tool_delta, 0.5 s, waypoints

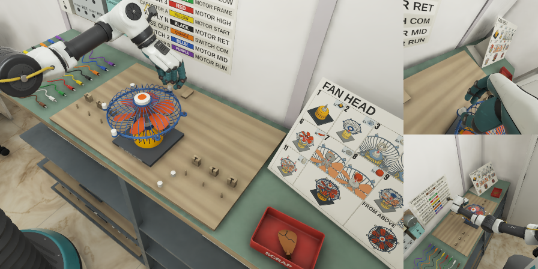R -85 562 752, 0 100 0, 94 0 -35, 23, tips 15 28 124, 24 66 125, 6 66 125, -10 40 66, -21 39 59. Base. Camera 731, 1 72 69, 100 -1 0

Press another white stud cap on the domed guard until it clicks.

R498512499500500500501t500500500i500501500m500500500r500500500l500499501 B500500500
